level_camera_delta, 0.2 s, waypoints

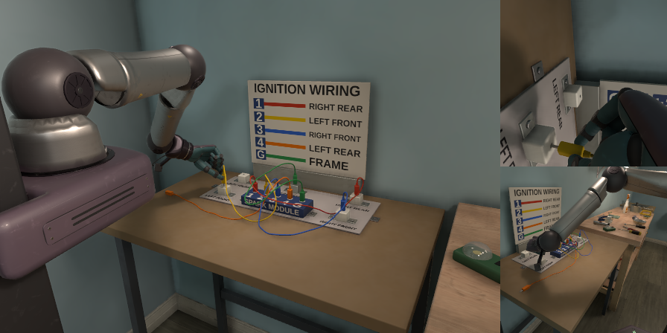R -117 429 1159, 71 68 -19, 30 -5 95, 3, tips 15 33 124, 16 56 126, 7 45 63, -10 43 56, -22 42 51. Base. Camera 503, -2 33 94, 100 5 0

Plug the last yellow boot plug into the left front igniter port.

R500500501500500500497t501509498i502491497m500500500r499501500l500500500
